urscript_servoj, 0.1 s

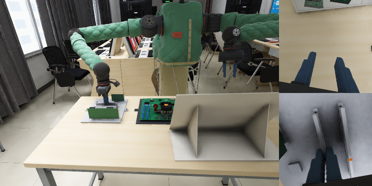R joints 41 87 -60 120 -102 75 -50, 549 -542 840, 0 0 -100, 100 -10 0, 5. L joints 91 51 -94 135 -115 80 -117, 619 133 1006, 39 -8 -92, -38 -92 -8, 34. Torso joints 675. Base. Camera 1452 -335 1325, -90 -1 -43, 2 100 -5
servoj([0.7127, 1.5134, -1.0439, 2.0991, -1.7873, 1.3092, -0.8698]) # right
rq_move(243) # right
servoj([1.5844, 0.8969, -1.6444, 2.3534, -2.0095, 1.4023, -2.0458]) # left
rq_move(175) # left
set_torso([0.675])
set_base([0.000, 0.000, 0.0000])

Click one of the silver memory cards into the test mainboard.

servoj([0.7132, 1.5110, -1.0433, 2.0978, -1.7900, 1.3088, -0.8692]) # right
rq_move(255) # right
servoj([1.5841, 0.8967, -1.6445, 2.3525, -2.0093, 1.4020, -2.0462]) # left
set_base([0.000, 0.000, 0.0004])
